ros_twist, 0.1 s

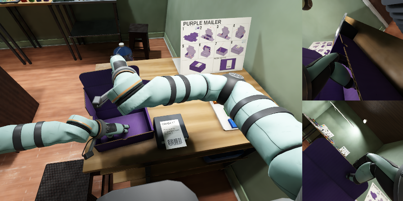R 493 28 1088, 60 6 -80, 80 9 60, 0, tips 13 31 104, 17 44 104, 4 44 105. L 392 72 836, 25 3 -97, -18 98 -2, 43, tips 12 -11 105, 18 -67 106, 3 -68 105. Base. Head -10 46. Camera 121 -12 1387, 61 -12 -78, -17 -99 2

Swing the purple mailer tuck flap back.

right_twist: {linear: {x: -0.065, y: -0.009, z: -0.015}, angular: {x: 0.07, y: -0.73, z: 0.00}}
right_gripper: {position: 0.000}
right_thumb: {thumb_x: 0.000, thumb_y: 0.000, thumb_z: 0.000}
right_index: {index_x: 0.000, index_y: 0.000, index_z: 0.000}
right_middle: {middle_x: 0.000, middle_y: 0.000, middle_z: 0.000}
left_twist: {linear: {x: 0.000, y: 0.000, z: 0.000}, angular: {x: 0.00, y: 0.00, z: 0.00}}
left_gripper: {position: 0.043}
left_thumb: {thumb_x: -0.002, thumb_y: 0.007, thumb_z: -0.014}
left_index: {index_x: 0.000, index_y: 0.000, index_z: 0.000}
left_middle: {middle_x: 0.000, middle_y: 0.000, middle_z: 0.000}
cmd_vel: {linear: {x: 0.000, y: 0.000}, angular: {z: 0.00}}
head: {pan: 0.00, tilt: 0.00}
